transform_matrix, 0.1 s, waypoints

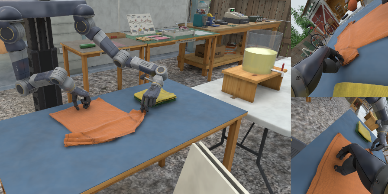R 346 3 17, 0 0 -100, 4 100 0, 26, tips 15 26 125, 24 67 125, 6 67 125, -10 40 66, -21 39 60. L 608 243 21, 11 -29 -95, -36 88 -31, 0, tips 19 -53 119, 28 -59 126, 5 -42 118, -10 -43 56, -22 -41 51. Base. Camera 1480 -600 639, -66 63 -41, 68 73 3
right matrix: -0.999 0.037 0.002 0.346 0.037 0.999 -0.004 0.003 -0.002 -0.004 -1.000 0.017; gripper: 0.026; thumb: 0.015 0.026 0.125; index: 0.024 0.067 0.125; middle: 0.006 0.067 0.125; ring: -0.010 0.040 0.066; little: -0.021 0.039 0.060
left matrix: -0.927 -0.358 0.114 0.608 -0.376 0.880 -0.289 0.243 0.003 -0.311 -0.950 0.021; gripper: 0.000; thumb: 0.019 -0.053 0.119; index: 0.028 -0.059 0.126; middle: 0.005 -0.042 0.118; ring: -0.010 -0.043 0.056; little: -0.022 -0.041 0.051
base: 0.000 0.000 0.000

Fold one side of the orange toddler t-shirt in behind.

right matrix: -0.999 0.039 0.001 0.341 0.039 0.999 -0.008 0.003 -0.001 -0.008 -1.000 0.017; gripper: 0.025; thumb: 0.016 0.027 0.125; index: 0.023 0.067 0.125; ring: -0.010 0.040 0.065
left matrix: -0.923 -0.365 0.118 0.608 -0.384 0.878 -0.285 0.243 0.001 -0.309 -0.951 0.021; thumb: 0.021 -0.078 0.102; index: 0.019 -0.036 0.115; middle: 0.005 -0.039 0.115; little: -0.021 -0.041 0.052
